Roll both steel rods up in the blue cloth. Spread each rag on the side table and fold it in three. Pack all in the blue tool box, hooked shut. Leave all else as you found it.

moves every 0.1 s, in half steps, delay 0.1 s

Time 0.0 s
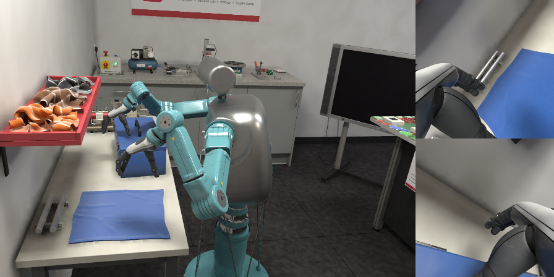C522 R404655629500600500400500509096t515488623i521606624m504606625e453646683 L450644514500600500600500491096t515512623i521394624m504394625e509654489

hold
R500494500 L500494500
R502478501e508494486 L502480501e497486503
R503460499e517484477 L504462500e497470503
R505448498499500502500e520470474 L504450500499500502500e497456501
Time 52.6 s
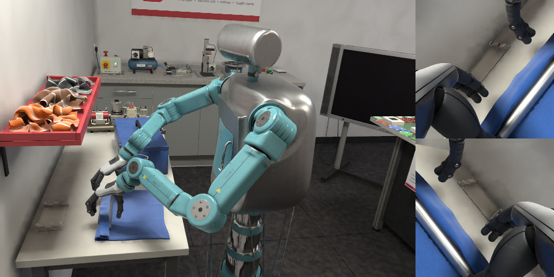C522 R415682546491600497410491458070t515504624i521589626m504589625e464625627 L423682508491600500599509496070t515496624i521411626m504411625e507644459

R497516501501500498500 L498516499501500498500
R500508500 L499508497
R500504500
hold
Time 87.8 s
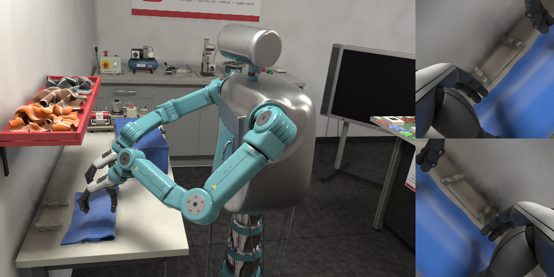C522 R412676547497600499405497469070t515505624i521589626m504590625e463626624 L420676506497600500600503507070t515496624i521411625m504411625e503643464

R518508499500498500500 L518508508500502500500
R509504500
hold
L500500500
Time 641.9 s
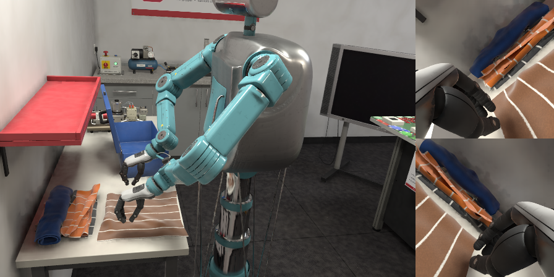C522 R431679559480598496404480481008t515534625i521557626m504558626e462600628 L441679499480598495596521518008t515465624i521443626m504442625e501598449

R441534489499500508500i500502500 L436534483499500506500t500495499i500503500m500502500e485514535
R458538492 L457538490500500504500t500492497i500505498m500503499e489518535
R474538495 L476536496500500504500t499502501i500498501m500499501
R486532498 L490532498i500496501m500498501
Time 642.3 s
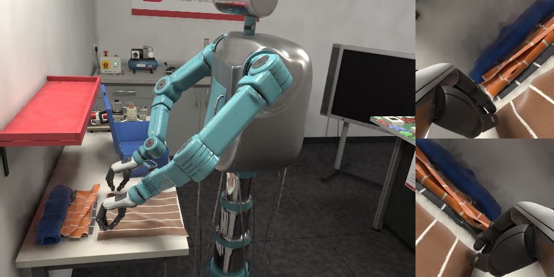C522 R419686556475597496405475481006t515536625i521557625m504557626e462602621 L428686495476597495595525518000t516459623i521447624m504445625e498600455

R492522499 L495524498
R498512499
L500504500
hold
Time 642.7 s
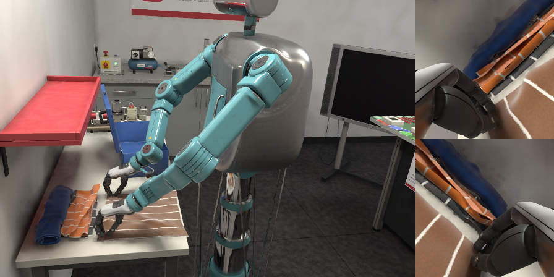C522 R417691556475597496405475481006t515536625i521558625m504557626e463604618 L426691495475597495595526518005t515463624i521443625m504443625e498603459

hold
R500502500 L500502500
L500504500
R500504500 L502504501
Rt500499500 L502504501t501501500
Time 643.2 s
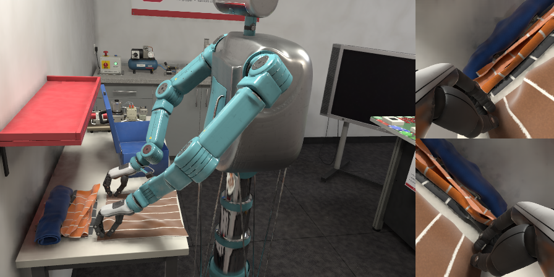C522 R417691556475597495405475482006t515537624i521558625m504557626e463604618 L426691495474597495595526518005t514463624i521443625m504443626e498604459

R497504501 L500504500
R493502501 L497504497
R488502503t500498500 L497504492
R482504505 L496504489t501503501
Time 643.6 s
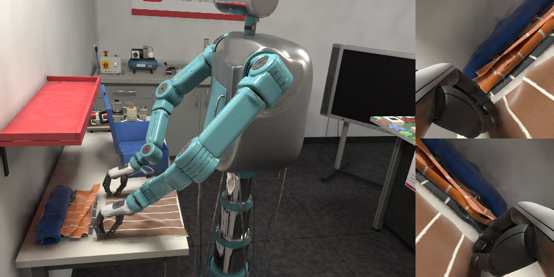C522 R416691556475597495405475481005t515537624i521558625m504557626e463604618 L426691494474597495595526518004t515462624i521443625m504443626e498604459

R482504505t500498500 L495502487
R485502504 L497504488
R489502504t499497501
Lt499503501
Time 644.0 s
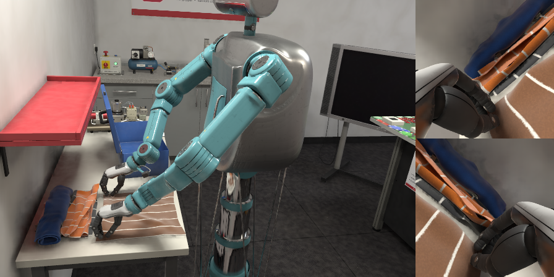C522 R413691557475597495405475482006t516537624i521558625m504557626e463604618 L425691493474597495595526518005t516463624i521443625m504443626e498603459

L500504496
Rt499498501 Lt498504501
hold
R499500502 L500502496t497504501
R504486502499500502500 L503488497
R507470503 L508470497
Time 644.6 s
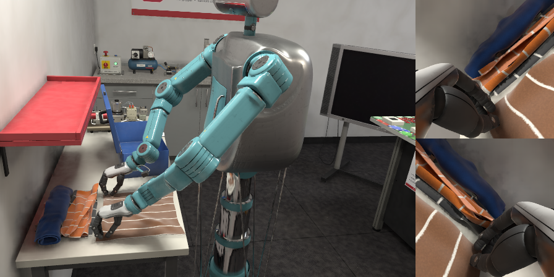C522 R413691557475597495405475482007t515536625i521558625m504557626e463604618 L426691492475597495595526518006t516464625i521443625m504443626e498603458

R518456504500500500500t499500500 L517454501501498498500t499500500
R531450505502500496500t500501500 L529450504500500496500t501498499
R543456506501500494500e489478530 L537456510501500494500e505474465
R548468506501500494500 L543468512501500494500e505480474
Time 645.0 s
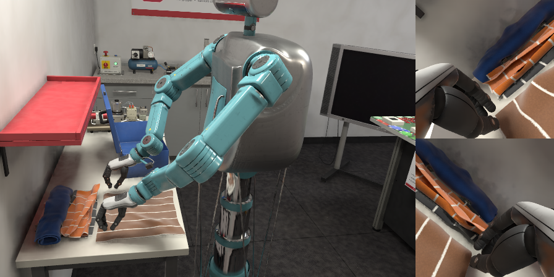C522 R418681558476597495405476482007t515535625i521558625m504557626e461600624 L430682493476597495595524518007t514465625i521443625m504443626e500599452

R540482504 L538482512502500495500
R529492504502500496500 L528492510502500496500
R517498501 L515498505
hold
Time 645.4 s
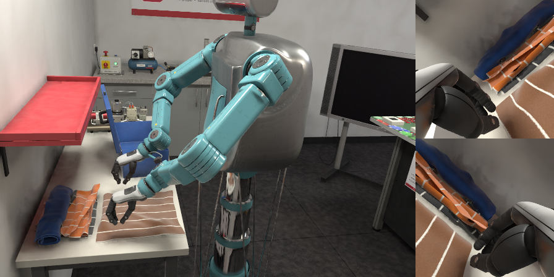C522 R425678559479598496404479481007t515536625i521558625m504557626e461598628 L438678495479598496596521519006t515464624i521443625m504443626e501597448

L500500500
hold
R502498501t500498500i500503500m500503500 L502498501t500503500i500496500m500496500
R511496500501500498500t500492500i500508500m500508500 L511496505501500498500t500509500i500491500m500491500
R522494501502500496500t500487500i500513500m500513500 L523494508500500496500t500514500i500486500m500486500
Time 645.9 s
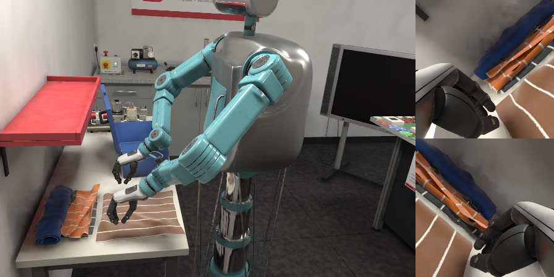C522 R426678559479598496404479481009t515535625i521559625m504559626e461598629 L438678495480598496596521519009t515465624i521441625m504441625e501597447

R536494503501500494500t500483500i500517500m500517500 L536494513501500494500t500517500i500483500m500486500
R548494506501500494500t500485500i500515500m500515500 L546494516501500492500t500514500i500486500m500486500
R558496508501500492500e505502509 L555494520501500492500i500491500e508500491
R563498506502500490500 L559496520501500492500e508500492
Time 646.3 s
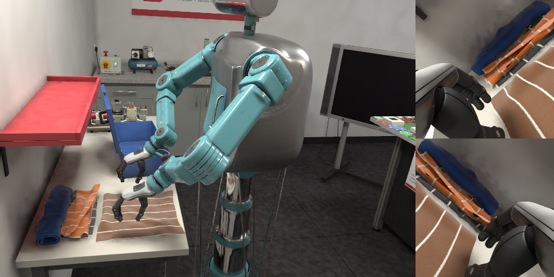C522 R434676560484599497403483481044t515518625i521577625m504577626e462599631 L446676498484599497597516519044t515483624i521423625m504424626e503597446

R562500508502500490500 L560502518502500490500e511504494
R560506507503500488500 L560506518503500488500e515508496
R551510507502500490500 L553508514502500490500e512508499
R541510505501500492500 L541510511501500492500
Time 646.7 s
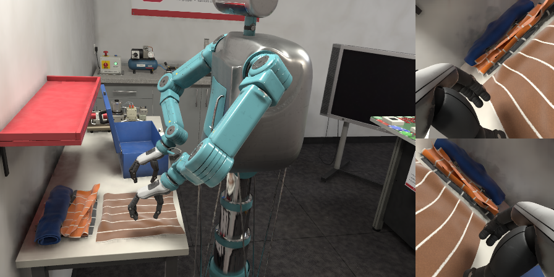C522 R448677562491600498402491481050t515515625i521579625m504579626e463600632 L459677502491600498598509519049t515485624i521421625m504421626e506598445

R529510504501500494500 L527510508501500494500
R518506504502500496500 L517508505
R510504502 L508504501501500498500
hold
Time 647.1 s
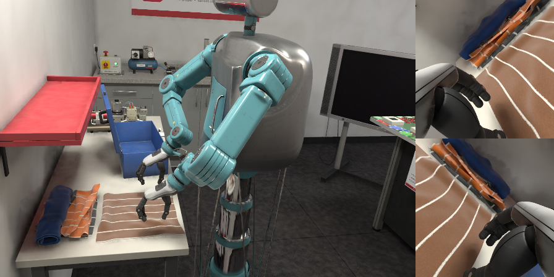C522 R453679563495600499402494481050t515515625i521579625m504579626e465601633 L465679504495600499598506519049t515485624i521421625m504421626e507599445

hold
R496500498t500503500i500499500m500499500
R488500493m500499499
R477500488500498500500t501508499i500496500m500497499
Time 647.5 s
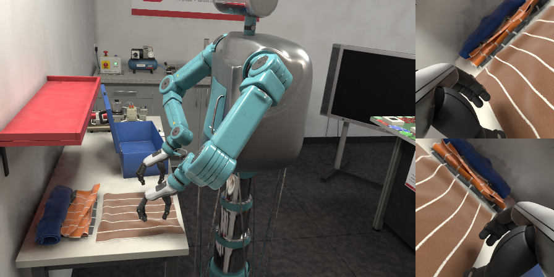C522 R453679562495600499402495481048t515516625i521579625m504579626e465602633 L465679504495600499598505519049t515485624i521421625m504421626e507599445

R464498482t500501500i500498500m500497500
R454498475500496500500t500504499i500498500m500499500
R445500471500494500500t500498500i500499500m500499500e478486475
R441500470498494499500e477484472
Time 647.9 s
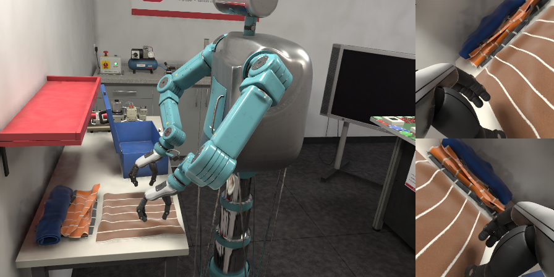C522 R445679558495600499402495479041t515520624i521577625m504577625e463601630 L465679504495600499598505519049t515485624i521421625m504421626e507599445

R439504469499494497500e480486471
R439510469499494497500e484490467
R443524471502492496500
R450536476502492496500
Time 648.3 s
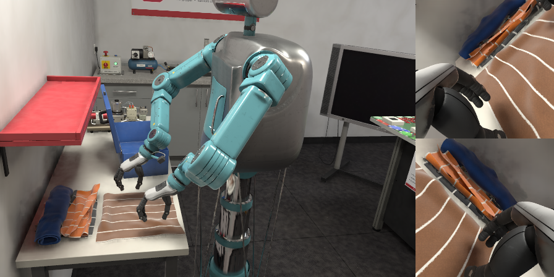C522 R432681551497600499403496474043t515518624i521576625m504576625e459598624 L465679504495600499598505519049t515485624i521421625m504421626e507599445

R468540484
R485538494499498497500
R496530498
R497522501
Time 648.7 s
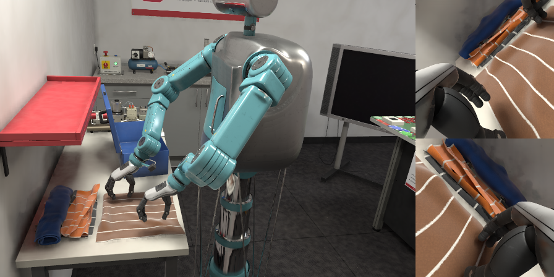C522 R426689548499600499404499471043t515518624i521576625m504576625e459600617 L465679504495600499598505519049t515485624i521421625m504421626e507599445

R500512500500500500500
hold
hold
hold
R500504500
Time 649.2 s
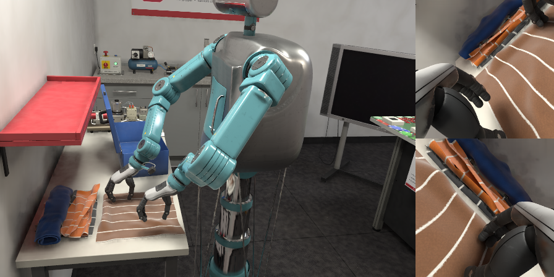C522 R426691548499600499404499471043t515518624i521576625m504576625e460601616 L465679504495600499598505519049t515485624i521421625m504421626e507599445

R500508500499500502500
R500508500
R500508500501500503500
R502510501
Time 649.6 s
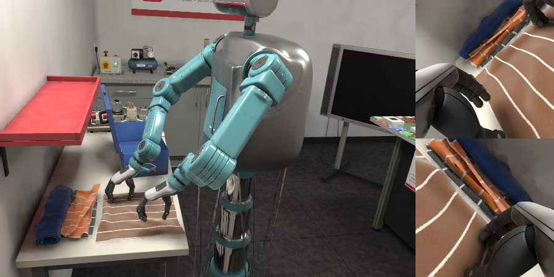C522 R426692548498600499404498471043t515518624i521576625m504576625e461602615 L465679504495600499598505519049t515485624i521421625m504421626e507599445

R501510503
hold
hold
R499510502499500502500t501505500i500495500m500495500
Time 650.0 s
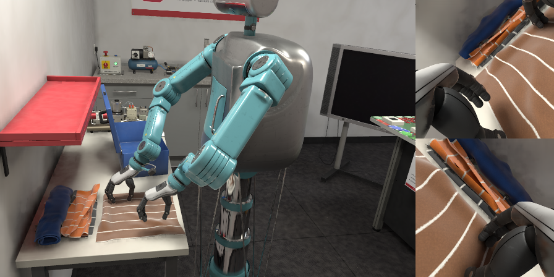C522 R426692548498600499404498471043t514518624i521576625m504576625e461602615 L465679504495600499598505519049t515485624i521421625m504421626e507599445

R497508501
R495508502t501505500i500495500
R491508500i500495500m500495500
R491508500t501504500i500495500
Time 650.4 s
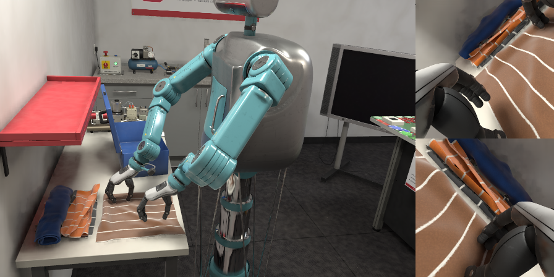C522 R426692548498600499404498471037t515519624i521571625m504571625e461602615 L465679504495600499598505519049t515485624i521421625m504421626e507599445

R494506499i500495500m500495500
R494506499t500505500i500495500m500495500
R492506499t500505500i500495500m500495500
R494508499t500505500i500495500m500495500
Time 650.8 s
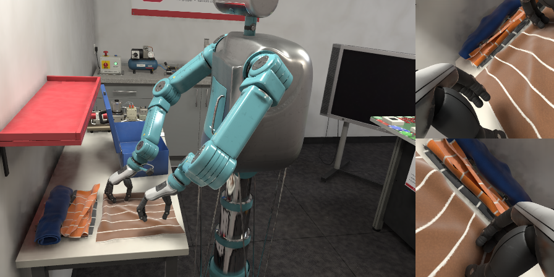C522 R424692548498600499404498471029t515521624i521564625m504565625e461602614 L465679504495600499598505519049t515485624i521421625m504421626e507599445

R496508500t500505500i500495500m500495500
Rt501506500i500495500m500495500
R498506504t501506500i500494500m500495500
Rt501506500i500494500m500495500
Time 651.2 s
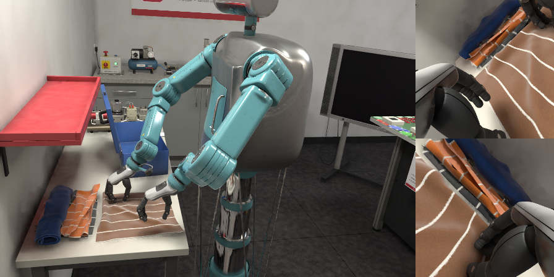C522 R424692547498600499404498471019t514525625i521558626m504559625e461602614 L465679504495600499598505519049t515485624i521421625m504421626e507599445

Rt500506500i500494500m500495500
Rt500506500i500494500m500495500
Rt500506500i500494499m500495500
Rt500506500i500494499m500495500
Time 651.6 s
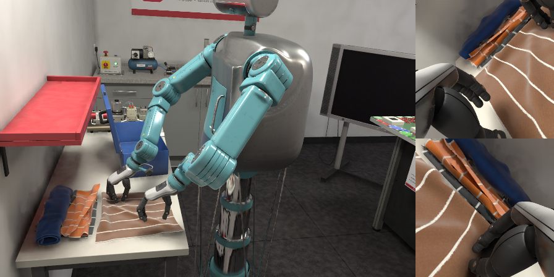C522 R424692548498600499404498471007t515531625i521552626m504553625e461602614 L465679504495600499598505519049t515485624i521421625m504421626e507599445

Rt500506500m500495500
Rt500506500m500495500
Rt500507500
Rt501507499
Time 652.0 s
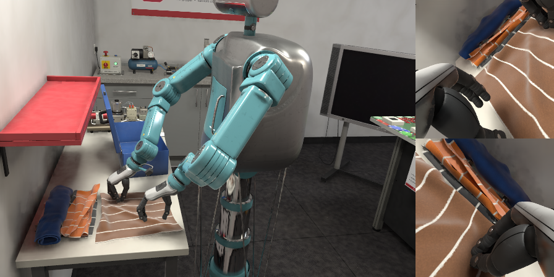C522 R424692547498600499404497471000t514536625i521546624m504547626e461602614 L465679504495600499598505519049t515485624i521421625m504421626e507599445

Rt501508499
Rt501509499
hold
R499508502t501509499
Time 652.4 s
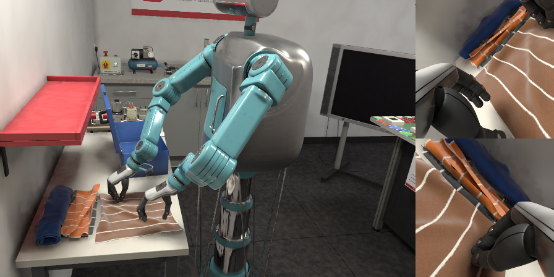C522 R424692547498600499404497471000t514539626i521548625m504547626e461602614 L465679504495600499598505519049t515485624i521421625m504421626e507599445

Rt501511496i499494498m500497498
Rt502518493i498490496m500495497
R499508502t503526490i498486494m501492496
Rm501493496
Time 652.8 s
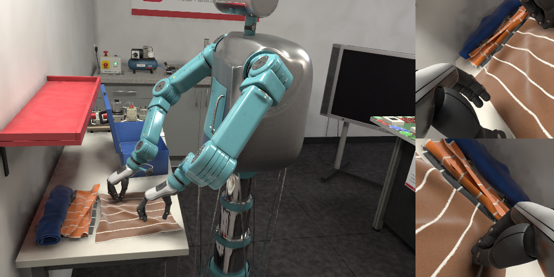C522 R424692547498600499404497471000t514541625i521548625m504547626e461602614 L465679504495600499598505519049t515485624i521421625m504421626e507599445

hold
hold
R503506503
R508506506
R516506507
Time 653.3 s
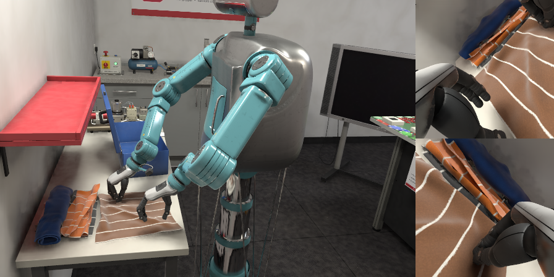C522 R424692547497600499404497471000t513542625i519548625m504547626e461602614 L465679504495600499598505519049t515485624i521421625m504421626e507599445

R525506509
R528506510500500500500
R528506510
R525506509
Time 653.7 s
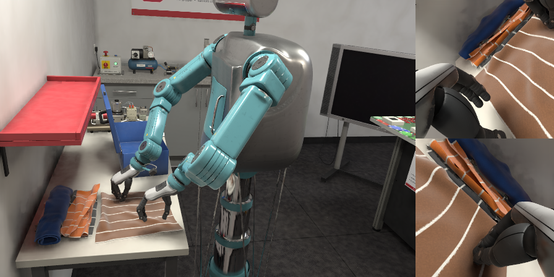C522 R427692548497600499404497471000t512542625i519549625m504547626e462603616 L465679504495600499598505519049t515485624i521421625m504421626e507599445

R521506507
R515506505
hold
hold
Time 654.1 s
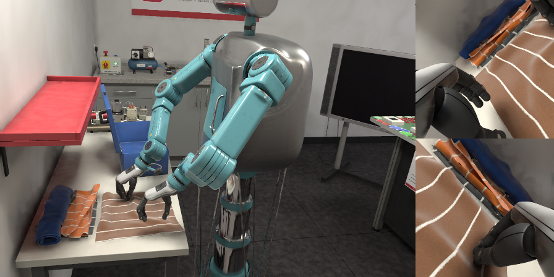C522 R431692550497600499404497471000t512542625i519549625m504547626e463604618 L465679504495600499598505519049t515485624i521421625m504421626e507599445

hold
R503502503t504519493i501488495m501496497
R501496503501500498500t503501499i502503500m500512502
R499492502502500496500t503480500i501525502m499526500
R496486498502500496500t502473500i501526501m500526501
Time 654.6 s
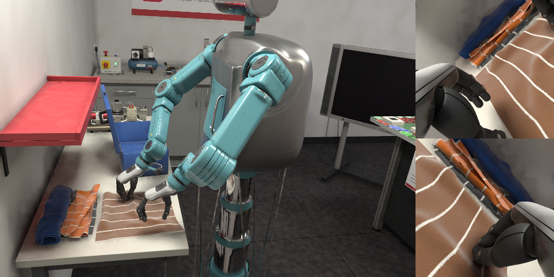C522 R432691550498600499404498471000t513542625i520551626m504552626e463603619 L465679504495600499598505519049t515485624i521421625m504421626e507599445

R495486498502500496500i501521500m500517499
R490488498t500485499i501513499m501511499
R486494498
R487502499501500498500
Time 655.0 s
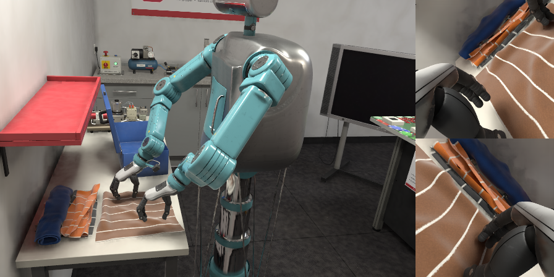C522 R430689550500600500404500471045t515516625i521577626m504576626e461602619 L465679504495600499598505519049t515485624i521421625m504421626e507599445

R490508498
R494512499
R498512499
R500508500
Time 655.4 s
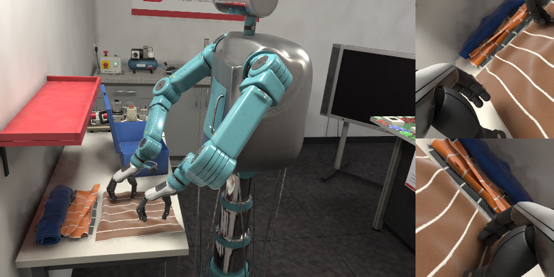C522 R428690550501600501404501471050t515514625i521579626m504579625e461602618 L465679504495600499598505519049t515485624i521421625m504421626e507599445

R498504499
hold
R500500500
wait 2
R500502500
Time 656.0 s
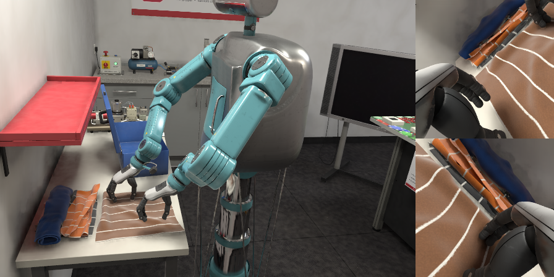C522 R428691549501600500404501471050t515514625i521579626m504579625e461602617 L465679504495600499598505519049t515485624i521421625m504421626e507599445

R500506500
R500508500
R500508500
R502510501
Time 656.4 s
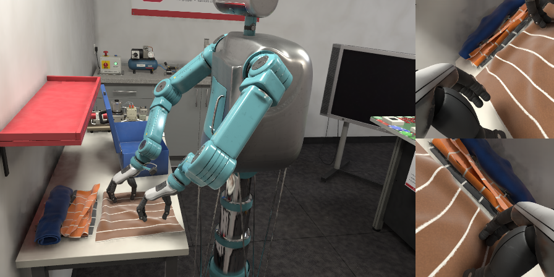C522 R428692549500600500404500471050t515514625i521579626m504579625e462603617 L465679504495600499598505519049t515485624i521421625m504421626e507599445

Ri500501500
hold
Rm499501500
hold
Ri500501500
Rt501501500m500501500
hold
R502508501500500500500i500501500
Rm500501501
hold
Ri500501500
Rm501502500
R502508501500500500500
hold
